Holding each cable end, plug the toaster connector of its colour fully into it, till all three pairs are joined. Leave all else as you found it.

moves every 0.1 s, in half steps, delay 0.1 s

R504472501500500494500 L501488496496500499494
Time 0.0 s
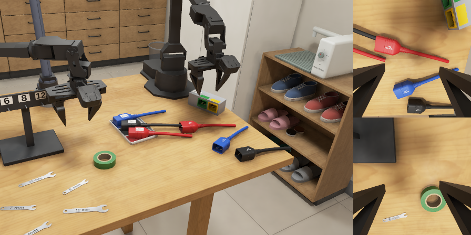C530 R445631454497600500585502552066 L537623500499600502586500551066

R510468501502506491500 L494490495496494499500
R520462504506514484500 L481494494496486499500
R540450509512530474500 L456500493496468499500
R563434510519548460500 L423506494497448497500
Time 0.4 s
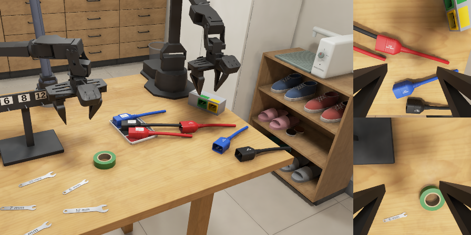C530 R447630455501600503589498546066 L535624500499600502581500558060

R583414511521564449500 L396512494495432496500
R594402513521576439500 L378516494494422498500
R583398530517578441500 L371518493494416498500
R560394553513574448500 L369520495494412498500
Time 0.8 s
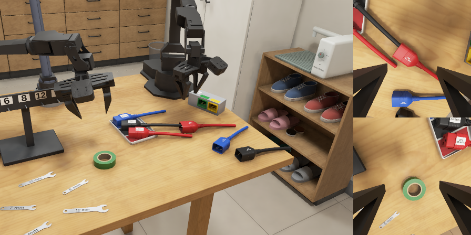C530 R460624456527596507596473507066 L518628499500600502549498587060

R520410589511562469500 L371518493494412498500
R480432626511550491500 L374520496494416498500
R448452643514542505500 L375524494497416497500
R426462640518538513500 L374528496498416499500
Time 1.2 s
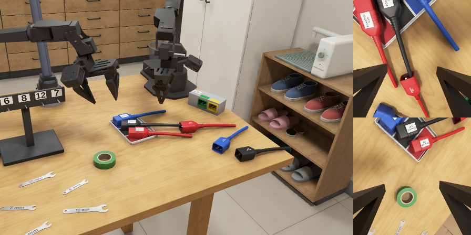C530 R460619471534594502591468472066 L498632499501600500499500600060

R409470620525536511500 L372528495498416499500
R392480594532538509500 L374522489496420499500
R371488566541542501500 L391514488496432499500
R354496543548544494500 L417508489496448499500
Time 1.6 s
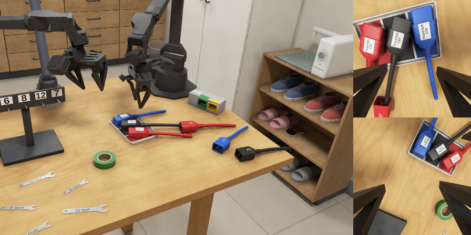C530 R444622489525596509585483449066 L479638499502600502454499589060

R346502528552544487500 L445500490496468502500
R350506520550540482500
R373506514541534483500 L484492488
R404500509532526485500
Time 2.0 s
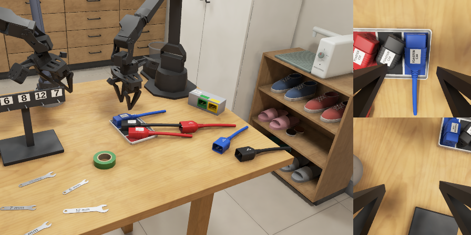C530 R420627492533591527571495429066 L473639499502600503442499582060

R439492506522518487500
R468484506
hold
hold
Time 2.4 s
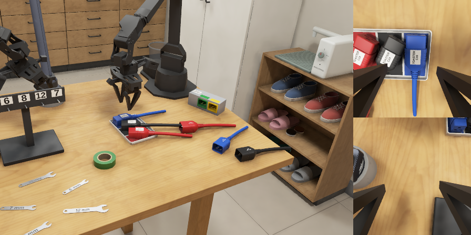C530 R413629492538587531565499424066 L473639499502600503442499581060

R500476506 L492490491496498502484
L494500498
L498514506496494505500
L502534513496494505500
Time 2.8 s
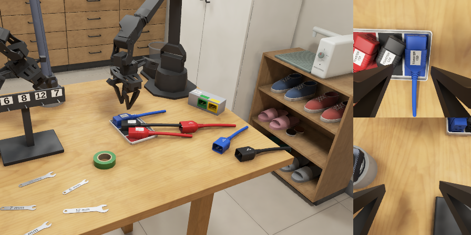C530 R412629492538587531565499424066 L473640499502600502441499581044

L506550518496492505500
L505554512495492503500
L505552507
L502540501
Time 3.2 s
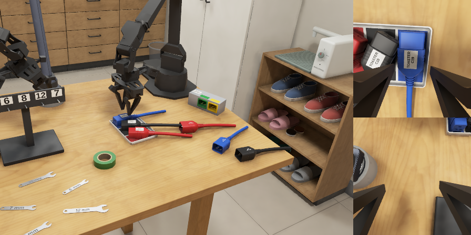C530 R412629492538587531565499424066 L474649502500600501438500579044

L501526498
L500514497
hold
hold
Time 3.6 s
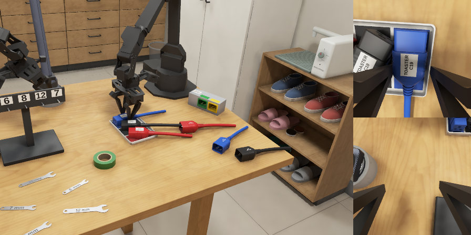C530 R412629492538587531565499424066 L474652502500600500438500579044

L500498497499498502460
L500498497499498502460
L500498497499498502460
hold
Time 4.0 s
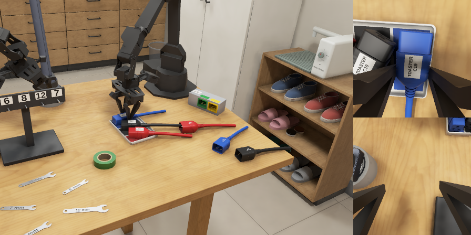C530 R412629492538587531565499424066 L474652502500600500438500579035

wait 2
L501484498
L501468498
L501436498
L497404492496502502500
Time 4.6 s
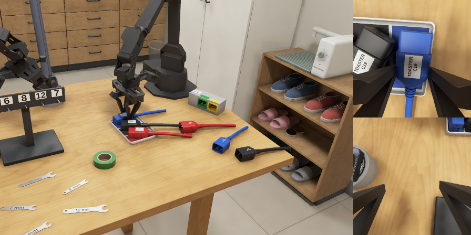C530 R412629492538587531565499424066 L474651503501600503438498578035

L491386486492510503500
L486388488492524503500
L479410490493550505500
L470432495493574505500
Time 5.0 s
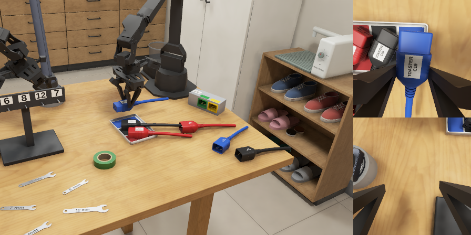C530 R412629492538587531565499424066 L473638503501600503447498585035

L463454497492592506500
L459466499492604506500
L456474499493610508500
L454476497493612508500
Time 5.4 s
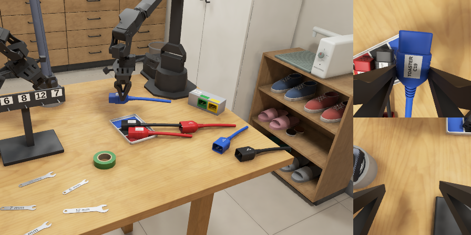C530 R412629492538587531565499424066 L469634504500600502500498600035

L454480497495612509500
L456486499496610507500
L456488499498606506500
L457488500496604505500
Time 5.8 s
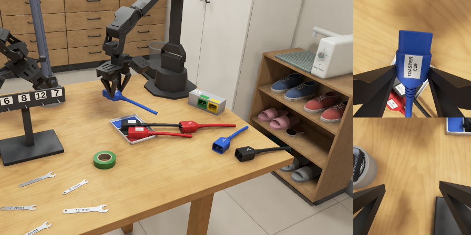C530 R412629492538587531565499424066 L463634505498600503559499581035

L457488500496606505500
L457488500498608506500
L456488499499612504500
L455490500499612504500
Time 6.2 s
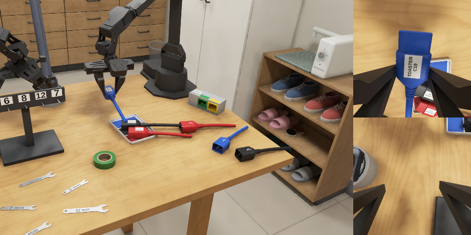C530 R412629492538587531565499424066 L458634506499600504595500532035

L455494500499610504500
L455502500499608504500
L457524500499600504500
L462548498499590504500
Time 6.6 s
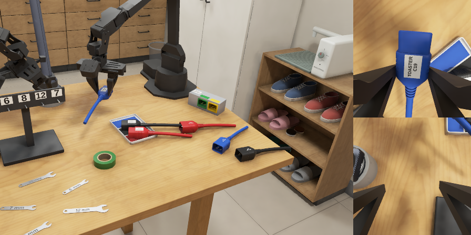C530 R412629492538587531565499424066 L452636507501600506596501471035

L466566497497574503500
L473576498497558503500
L483572501499540502500
L489560501499526502500
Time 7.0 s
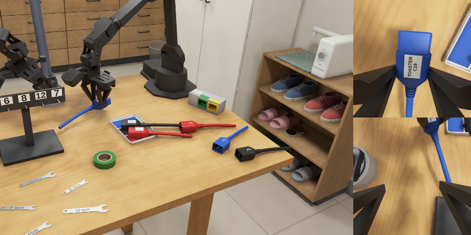C530 R412629492538587531565499424066 L448648507502600506579502439035

L493540499
L496524499
hold
hold
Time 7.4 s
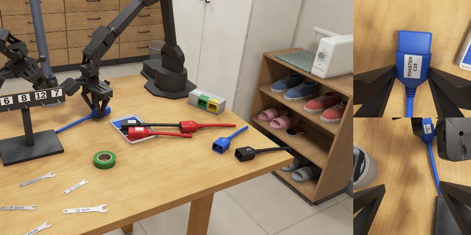C530 R412629492538587531565499424066 L448653507502600506576502435035

L496502499497502503519
hold
hold
hold
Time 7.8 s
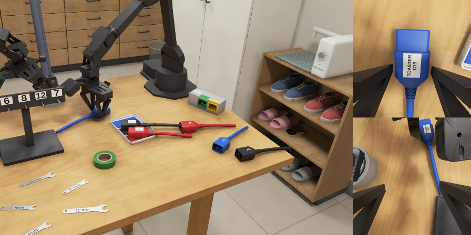C530 R412629492538587531565499424066 L448654507502600506576502435054

L496494499
L497484497
L497468497
L497438497
L497406492496498502506
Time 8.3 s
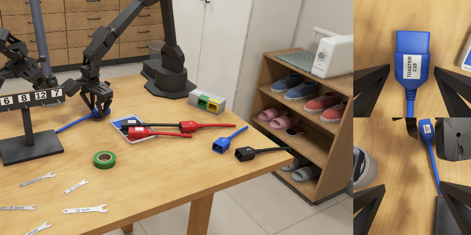C530 R412629492538587531565499424066 L448654508503600507576502435054

L506386484495486503500
L527388478497468500500
L562410469501442498500
L591434460504418498500
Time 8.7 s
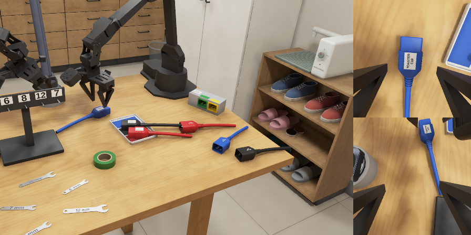C530 R412629492538587531565499424066 L451641508505599509581502442060

L612452454507400498500
L621464452508392499500
R509478508 L627470457513388501500
R521482513504498493494 L629476458513388503500
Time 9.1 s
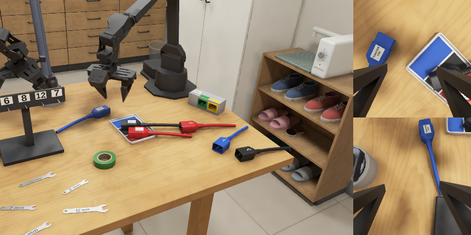C530 R412629492538587531565499424066 L468636501501599517600501492060

R543490521504496493500 L629476461513386506500
R566500531504494493500 L628478460513386509500
R591510542504490493500 L628478460512386511500
R609518552504488493500 L627478457511388512500
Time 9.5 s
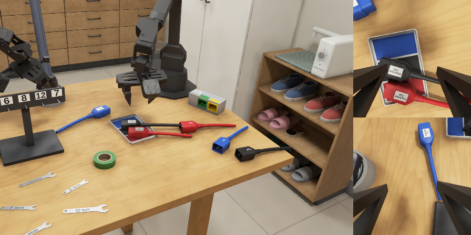C530 R418630494538586532566499425060 L488635495486596523585500553060

R619524558505488494500 L626478453507388514500
R622526561505488494500 L626480450505388515500
R616522559505488494500 L628480447503388518500
R606516552505488494500 L629480446500388518500
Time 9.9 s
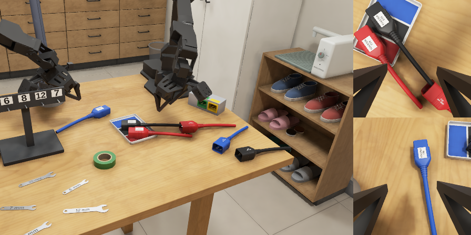C530 R435637502537586536570500429060 L508634489467593514537499593060

R585508542505490494500 L631480444497386519500
R563498534 L632482443493386518500
R543488524 L631490444490390515500
L629502446488394514500
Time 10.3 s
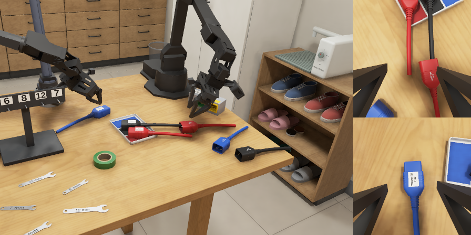C530 R447642507535585539573501432060 L528633482456589491476498597060

R515478513502498494500 L621518449487402512500
L609530454486412509500
L584532467488430508500
L559526477492450506500
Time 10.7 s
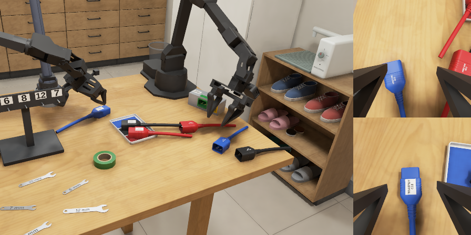C530 R448642508535585539574501432060 L547637475463586464430500571060

L535512488495470503500
L518502492
hold
hold
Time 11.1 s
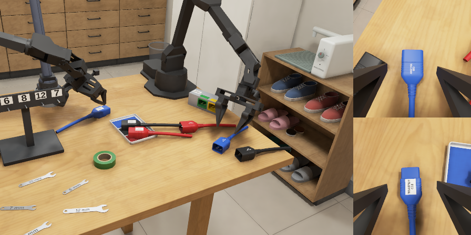C530 R448643508535585539574501432060 L552640473468584456419500559060

R506490508502500494492 L498504496497498500494
R503506508500500494500 L494514495498498499500
R501528508500502494500 L491532492498496499500
R498544511 L487546491500496497500
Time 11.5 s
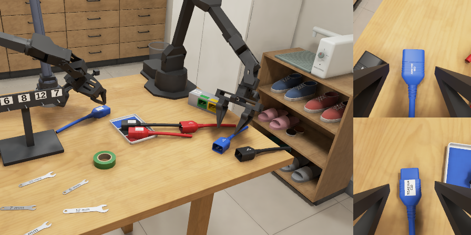C530 R449644508536585539573500432052 L552642473469584456419500558054

R499548513 L488554492
R501540511501500496500 L492552493498498499500
R501528508 L497540495
R502516507 L498524496
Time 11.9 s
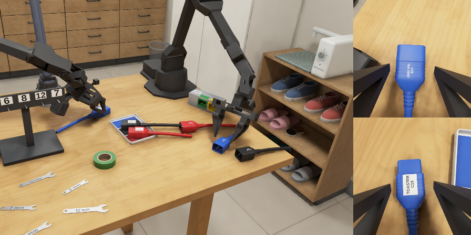C530 R448653509537585538573499431052 L551651473470585456418500557054

L498510496
hold
hold
R503488508501500496460 L498494496498500499460
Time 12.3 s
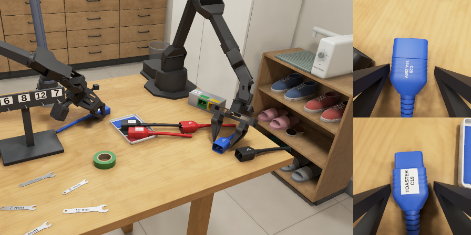C530 R448656509537585538572499431052 L551654473470585456417500556054

R503488508501500496460 L500494494498500499460
R503488508501500496460 L500496494498500499460
R502486507501500498462 L500496494498500499460
R502486507 L500494494498500499490
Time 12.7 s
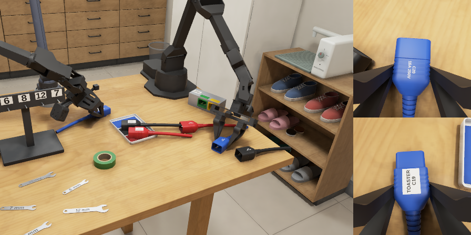C530 R448656509538585538572499431035 L551654473470585456417500556037

L500494494498500499490
L500494494498500499490
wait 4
L504466490495502496500
L505438486494502495500
L502406486
